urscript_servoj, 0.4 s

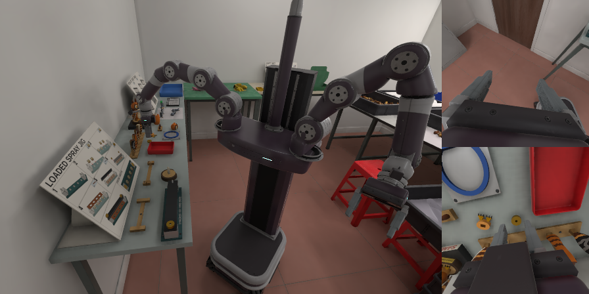R joints 78 50 22 64 0 45 148, 166 -677 60, 1 0 -100, 72 69 0, 39. L joints 82 22 14 131 76 50 7, 260 433 183, 73 -13 -67, -29 -95 -14, 94. Torso joints 708. Base. Camera 844 311 650, -71 -48 -51, -58 81 4
servoj([1.3586, 0.8682, 0.3782, 1.1108, 0.0060, 0.7792, 2.5813]) # right
rq_move(149) # right
servoj([1.4391, 0.3777, 0.2480, 2.2837, 1.3314, 0.8743, 0.1215]) # left
rq_move(0) # left
set_torso([0.708])
set_base([0.000, 0.000, 0.0000])

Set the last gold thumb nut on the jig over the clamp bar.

servoj([1.3550, 0.8633, 0.3813, 1.1166, 0.0056, 0.7750, 2.5847]) # right
